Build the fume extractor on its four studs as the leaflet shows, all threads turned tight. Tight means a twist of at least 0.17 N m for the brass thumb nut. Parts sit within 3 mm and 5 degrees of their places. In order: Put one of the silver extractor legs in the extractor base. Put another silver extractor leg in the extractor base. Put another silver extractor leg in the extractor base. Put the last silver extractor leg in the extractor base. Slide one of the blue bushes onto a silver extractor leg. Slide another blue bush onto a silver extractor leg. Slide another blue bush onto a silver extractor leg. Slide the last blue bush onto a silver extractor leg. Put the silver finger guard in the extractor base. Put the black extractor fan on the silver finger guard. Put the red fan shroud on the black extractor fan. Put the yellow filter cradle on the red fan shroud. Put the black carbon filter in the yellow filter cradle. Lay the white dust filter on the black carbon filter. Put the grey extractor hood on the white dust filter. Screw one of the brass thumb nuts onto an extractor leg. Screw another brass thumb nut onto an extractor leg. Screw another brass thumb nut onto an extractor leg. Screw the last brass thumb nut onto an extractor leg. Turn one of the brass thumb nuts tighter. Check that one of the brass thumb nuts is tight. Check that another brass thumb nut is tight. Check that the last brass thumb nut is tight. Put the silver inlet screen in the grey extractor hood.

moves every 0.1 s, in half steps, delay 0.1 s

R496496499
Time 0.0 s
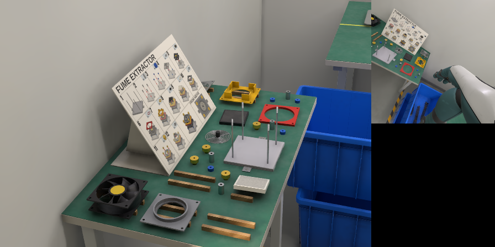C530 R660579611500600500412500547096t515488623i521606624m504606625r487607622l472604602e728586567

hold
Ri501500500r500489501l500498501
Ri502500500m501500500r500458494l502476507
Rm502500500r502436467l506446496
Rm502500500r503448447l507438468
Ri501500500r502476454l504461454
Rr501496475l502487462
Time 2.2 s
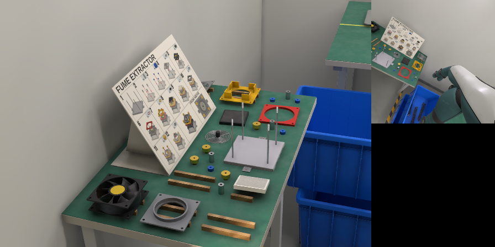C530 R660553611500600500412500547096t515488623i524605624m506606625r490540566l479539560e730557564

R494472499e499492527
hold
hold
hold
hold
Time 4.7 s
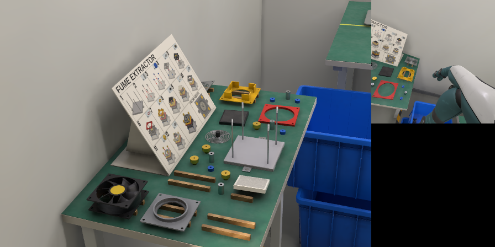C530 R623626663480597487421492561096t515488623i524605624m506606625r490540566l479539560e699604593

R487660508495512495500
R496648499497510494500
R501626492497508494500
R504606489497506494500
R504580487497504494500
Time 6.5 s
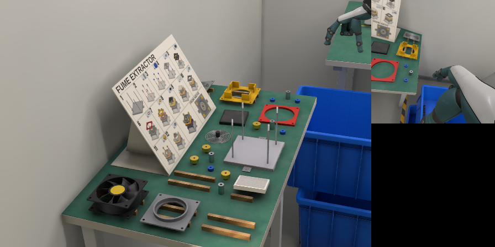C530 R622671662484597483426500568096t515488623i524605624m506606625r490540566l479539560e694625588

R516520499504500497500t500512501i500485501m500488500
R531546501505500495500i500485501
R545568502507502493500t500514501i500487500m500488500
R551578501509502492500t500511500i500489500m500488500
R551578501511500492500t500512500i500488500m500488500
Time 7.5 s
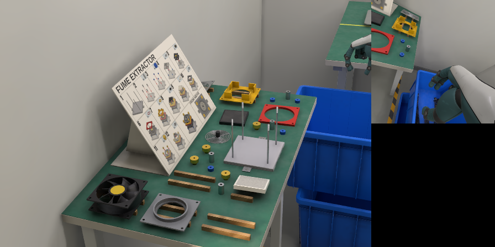C530 R637694664492599492427500568040t515519624i524574625m506574625r490540566l479539560e699630583

Rt500503500
Rt500504499i500497499m500496499l500500499 B500500501
Rt501517496i499492498m500491497r500500498l500500497 B502497510
Rt500505499i500497499m500497499r500500499l500500499 B505493526
Rt500497501i500502501m500502501r500501500l500500501 B508489542
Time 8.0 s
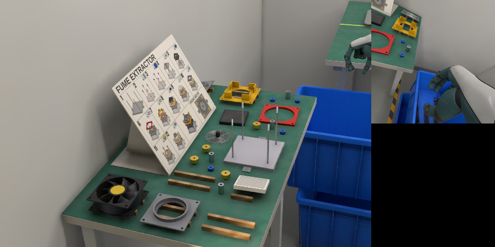C530 R633694664492599492425500566021t515530623i523566624m506567624r490540565l479539558e694630586

R496502503 B511486554
Rr500500501l500500501 B513484562
B513483566
B512483565
B511485558
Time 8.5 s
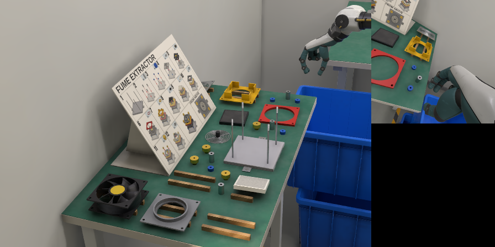C530 R589695665494599490412500548031t515524624i523570625m506570625r490540566l478539560e665630603

B509488546
B507492532
B503496516
hold
hold
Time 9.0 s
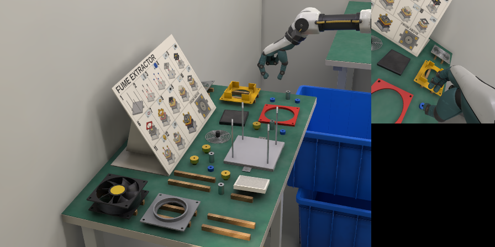C530 R563695661496599490407500537032t515524624i523570625m506571625r490540566l478539560e651630608

hold
hold
hold
R516516507504500497500
R533534514508500497500
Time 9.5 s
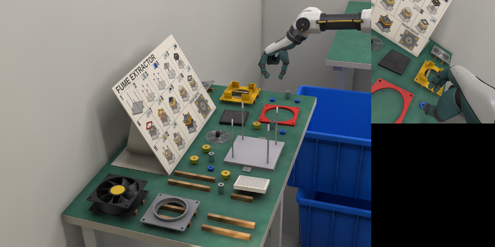C530 R564694661496599490407500537032t515524624i523570625m506571625r490540566l478539560e651631608

R547550522511500496500
R551554526511500496500
R547550522511500496500
R535538516510500496500
R521520506
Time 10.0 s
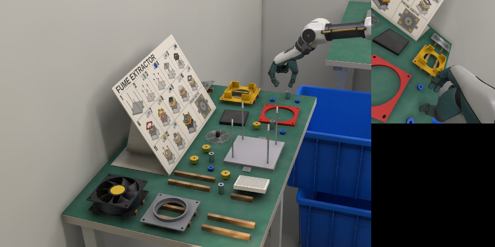C530 R576708668500600499407500537032t515524624i523570625m506571625r490540566l478539560e653634606

R508504501
hold
hold
hold
R503508495
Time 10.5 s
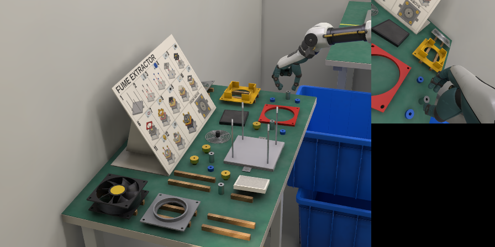C530 R578710669500600500407500537032t515524624i523570625m506571625r490540566l478539560e653635606

R507520493
R507524493
R501518496
R499512496
R499506496
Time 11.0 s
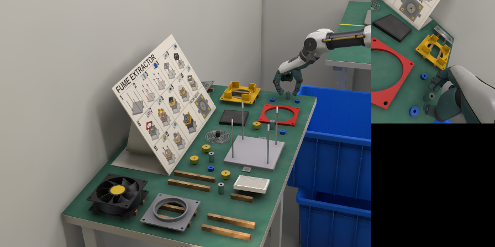C530 R578716668500600500407500537032t515524624i523570625m506571625r490540566l478539560e650638603

hold
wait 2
Rt500506500i500495500m500495500
hold
Rt500506500i500495500m500495500
Rt500505500i500494500m500495500
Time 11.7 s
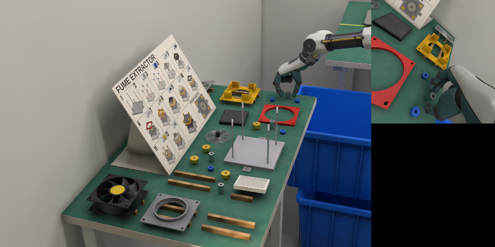C530 R578716668500600500407500537023t515528625i523566626m506566625r490540566l478539560e650638603

Rt500504500i500495500m500495500
Rt500504500i500494500m500495500
Rt500505500i500494500m500495500
R501496496t500505500i500494500m500495500
Rt500500499i500499500m500495500
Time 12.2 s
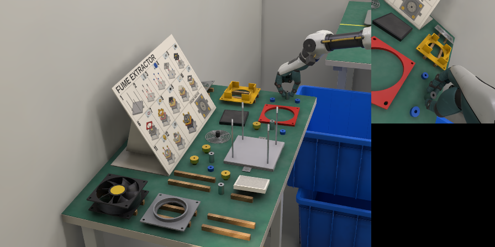C530 R578716668500600500407500537010t515534625i524558626m506559626r490540566l478539560e650638603

Rt500504499i500498499m500499499
Rt500509497i499496498m500498498r500501498l501500498
Rt500511497m500498498r500500497
R501494496t500509497m500497498l501500497
R501490496i499496499m500496499r500500497
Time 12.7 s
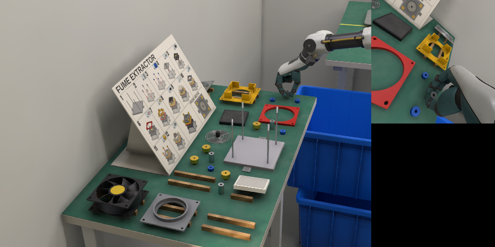C530 R578716668500600500407500537007t515535624i524557625m506559625r490540564l479539558e650638603

R502482498m500496498r500500497l501500497
R500476498i499495498r500500497
R499472496
R501470496r500500497l500500498
R501476496
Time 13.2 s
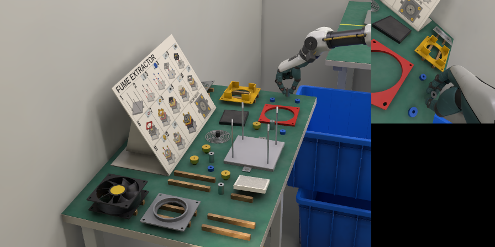C530 R578712668500600500407500537007t515535624i524557625m506558625r490540560l479539555e653635605

hold
R499492496i499496499r500501498l500501498
hold
hold
Rt501507498r499502499l500501499
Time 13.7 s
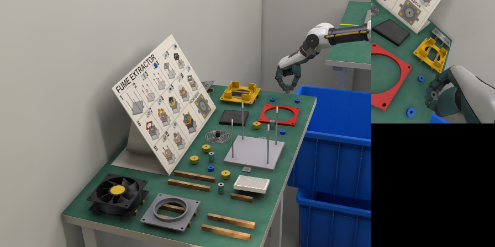C530 R578710668500600500407500537007t515536624i524557626m506559625r491541557l479540552e654634606

hold
R501498496
hold
hold
hold
